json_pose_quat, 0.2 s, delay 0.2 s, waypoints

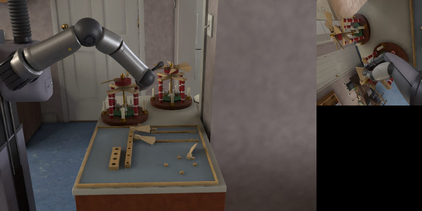R 471 166 222, -33 91 24, 18 31 -93, 0, tips 12 34 104, 19 43 106, 5 45 105, -8 36 47. Base. Camera 512 -1209 598, 3 94 -35, 100 -3 -1
{"arm": {"position": [0.471, 0.166, 0.222], "rotation": [0.787, -0.586, -0.190, 0.024], "gripper": 0.000, "thumb": [0.012, 0.034, 0.104], "index": [0.019, 0.043, 0.106], "middle": [0.005, 0.045, 0.105], "ring": [-0.008, 0.036, 0.047]}, "base": [0.000, 0.000, 0.000]}

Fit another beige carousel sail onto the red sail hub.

{"arm": {"position": [0.472, 0.164, 0.209], "rotation": [0.789, -0.584, -0.191, 0.012], "thumb": [0.014, 0.049, 0.098], "index": [0.018, 0.036, 0.102], "middle": [0.004, 0.038, 0.101], "ring": [-0.008, 0.034, 0.048]}}
